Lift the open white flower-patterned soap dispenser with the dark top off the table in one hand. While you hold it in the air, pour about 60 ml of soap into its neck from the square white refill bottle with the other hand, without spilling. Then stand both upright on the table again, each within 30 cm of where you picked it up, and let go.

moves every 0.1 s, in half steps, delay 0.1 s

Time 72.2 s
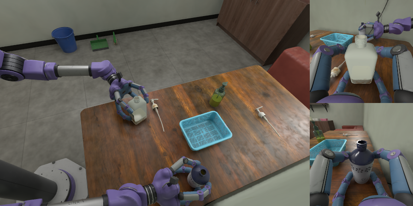C554 R543663279592524532507568427083t500448679i554501679m502550678r451499678 L482657354564525427458432440103t500561678i561498678m501438679r438501678

R498492504500498500500i483496496 L527444496512508495500r514495497
R498488504i484495496r512504497 L547442492521516490500t500491498i486506497
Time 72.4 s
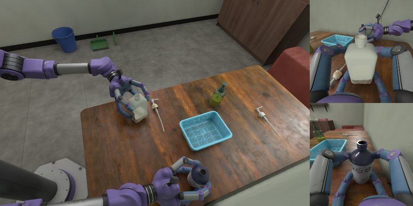C554 R543663280592524532507568427083t500448679i553502679m501550678r450499678 L484652354562527427456435439103t500561678i561498678m501438678r439501679

R501484503 L570442486530520488500
R500482504503498499500 L581446485538520488500
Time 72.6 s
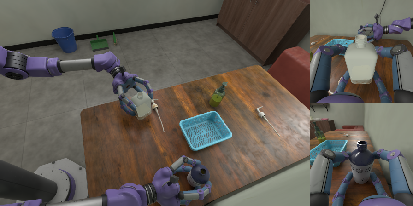C554 R543661280591524532507568427083t500448679i553502679m501550678r450499678 L491646352558532425449443436103t500561678i561499678m501439678r439501678

R498478504 L589444482541518485500
R496476503501496498500 L589438482542516483500i486507497m495515497r514494497
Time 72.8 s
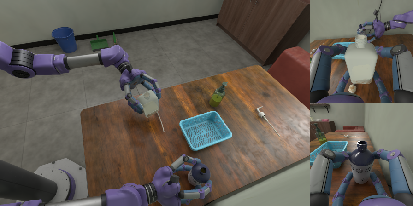C554 R542659281591524533508569428083t500448679i553502679m501550678r450499678 L500641351555539426441456432103t500561678i561499678m501439678r439501678

R495472506501494498500i484493496r513505496 L581428481541518485500
R489472512501492498500 L567422478540520487500
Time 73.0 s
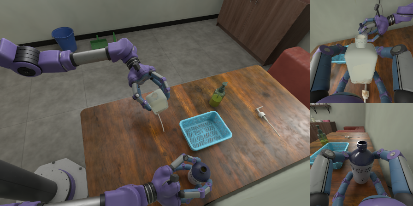C554 R542656281591523535510569428083t500448679i553502679m501550678r450499678 L509634349553547429434469431103t500561678i561499678m501439678r439501678

R477476524499486502500 L551430479538522486500
R462480535498478504500 L539446484539522481500m494514497r514493497
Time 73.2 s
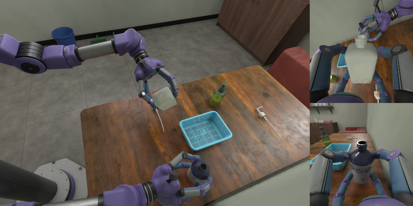C554 R540654284589524539513569429083t500448679i553502679m501550678r451499678 L515626347549554432427482434103t500561678i561499678m501439678r439501678

R447488543497470505500 L533460488539520477500
R437494549497466505500 L532466489539520475500
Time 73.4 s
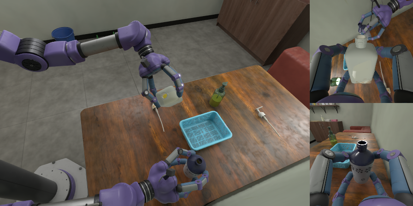C554 R535653288584526547518568429083t500448679i553502679m501550678r451499678 L518622346549559436421498438103t500561678i561499678m501439678r439501678

R440488553498466504500 L530472488539520475500
R446482558501466503500 L530472488539518475500
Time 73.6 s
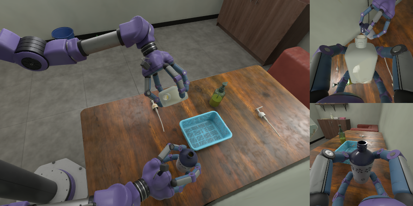C554 R528652294578528556525568431083t500448679i553502679m501550678r451499678 L522620345550564441417513445103t500561678i561499678m501439678r439501678

R461472559503468499500 L529474488538518474500i486508497r514492497
R475466559504470497500i484492496m496486496r513506496 L529476488538518474500
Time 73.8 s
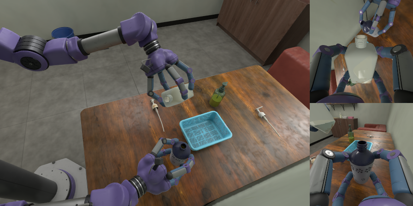C554 R523650300571528564532568434083t500448679i553502679m501550678r451499678 L525617344552567447416528454103t500561678i561499678m501439678r439501678

R481468555503472499500 L526480484537516476500
R480474548502474501500 L522484478534512477500
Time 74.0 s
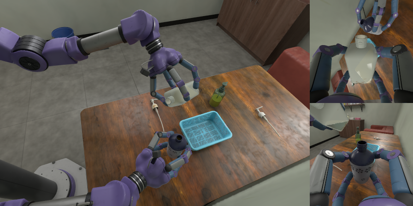C554 R521646306565527571539568438083t500448679i553501679m501550678r451499678 L528615343554569452416541464103t500561678i561499678m501439678r439501678

R480478539500476500500 L517488471530510480500
R481482533500478500500 L513494469526506479500
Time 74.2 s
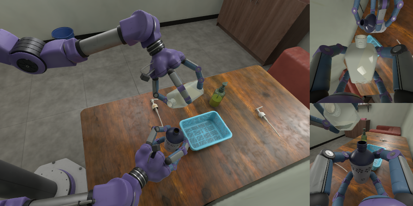C554 R518644310559528576544568441083t500448679i553501679m501550678r451499678 L530614340558570458418551473103t500561678i561499678m501439678r439501678

R486484529500482500500 L510502467520502483500i486509497m493514497r514491497
R488488523500486500500 L505506467514500485500
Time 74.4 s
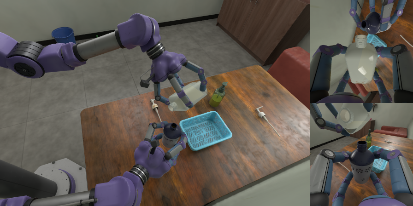C554 R516643314554528580547568444083t500448679i553501679m501550678r451499678 L531614337562569463422558478103t500561678i561499678m501439678r439501678

R492490516 L502504474510500489500
R496494509501494498500 L500504482506500492500
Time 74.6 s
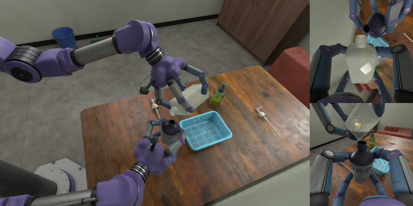C554 R515642316551528581549568446083t500448679i553501679m501550678r451499678 L532615334565568466424563481103t500561678i561500678m501439678r439501678

R497498505i484491496r513507496 Lt500488498i484500497m499516497r516499497
hold
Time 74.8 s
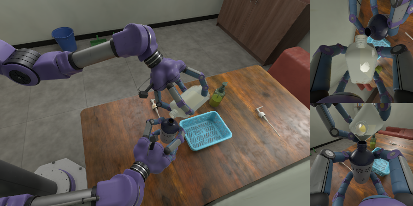C554 R515641316550527582550568447083t500448679i554501679m501550678r451499678 L532615333566567466425564482103t500561678i561499678m502439678r439501678

hold
hold
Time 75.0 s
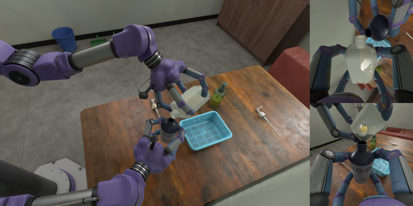C554 R515641316550527582550568447083t500448679i554501679m501550678r451500678 L532615333566567466425564482098t500560678i560496678m504442678r440504678

R500500500 Lt500489498i484504497m496515497r516496497
hold
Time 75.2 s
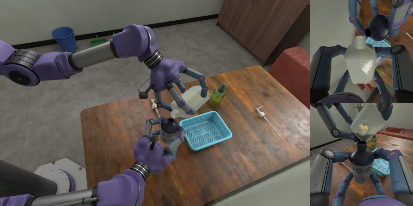C554 R515641316550527582550568447083t500448679i554501679m501550678r451500678 L532615333566567466425564482098t500559678i560496678m504442678r440504678

hold
Rt501511497m494486495
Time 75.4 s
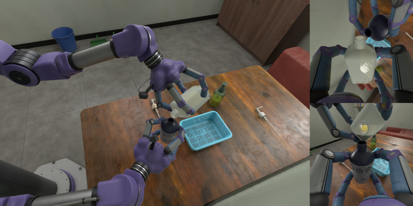C554 R515641316550527582550568447083t500448679i554501679m501550678r451500678 L532615333566567466425564481098t500559679i560496678m504442678r441504678

hold
hold
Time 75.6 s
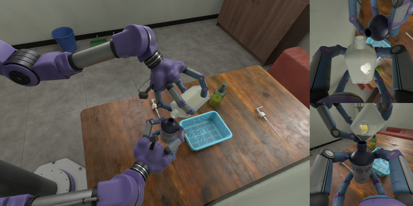C554 R515641316550527582550568447083t500448679i554501679m501551678r451500678 L532615333566567466425564481098t500559679i560496678m504442678r441504678

hold
hold
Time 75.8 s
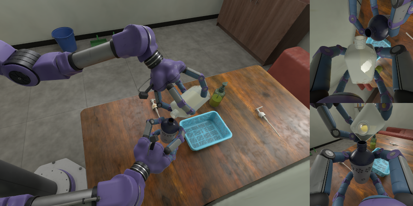C554 R515641316550527582550568447083t500448679i554501679m501551678r451500678 L532615333566567466425564481098t500559679i560496678m504442678r441504678

hold
hold
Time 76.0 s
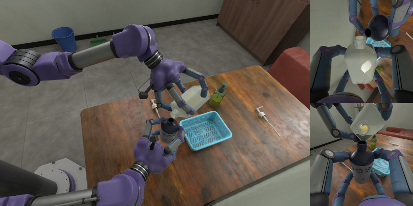C554 R515641316550527582550568447083t500448679i554501679m501551678r451500678 L532615333566567466425564481098t500559679i560496678m504442678r441504678

hold
hold
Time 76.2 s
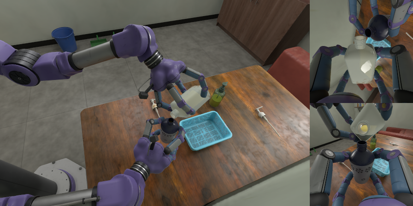C554 R515641316550527582550568447083t500448679i554501679m501551678r451500678 L532615333566567466425564481098t500559679i560496678m504442678r441504678

hold
hold
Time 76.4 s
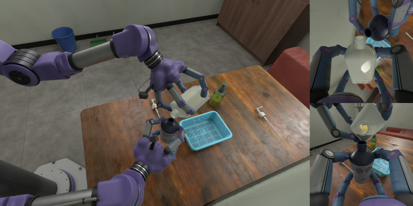C554 R515641316550527582550568447083t500448679i554501679m501551678r451500678 L532615333566567466425564481098t500559679i560496678m504442678r441504678

hold
hold
